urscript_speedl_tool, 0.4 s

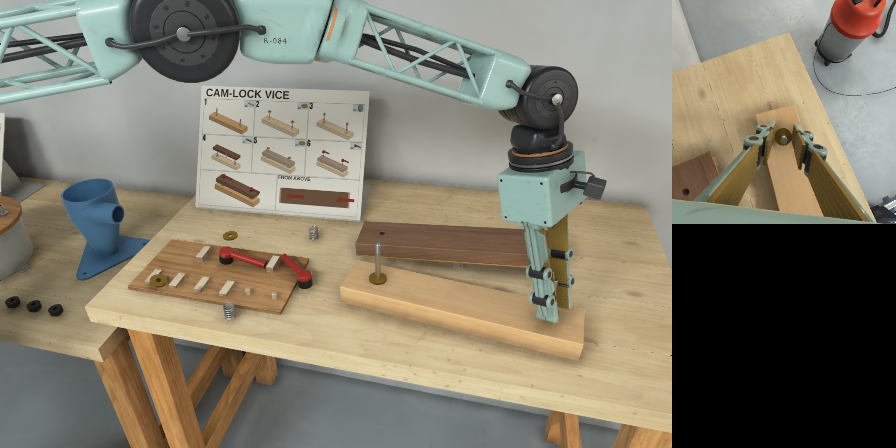R 333 588 646, 19 96 -20, -72 0 -70, 33. Camera 1490, -2 55 84, 100 4 0

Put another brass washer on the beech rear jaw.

speedl(in_tool([-0.008, -0.001, 0.026, 0.00, 0.00, 0.00]), a=5)
rq_move(186)
